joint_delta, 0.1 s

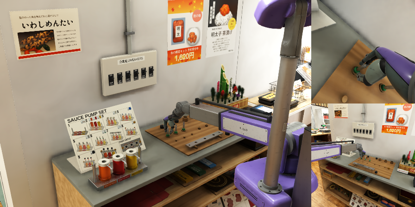R joints -13 83 214 2 -46 -3, 828 194 48, 0 0 -100, 97 25 0, 25, tips 15 28 122, 24 68 123, 6 68 123, -9 31 79, -18 32 71. Torso joints 630. Base. Camera -790 948 925, 86 -35 -36, -38 -92 0

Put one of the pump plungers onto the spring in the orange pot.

R500500500500500500493t500504500i500495500m500496500r499500499l500500501
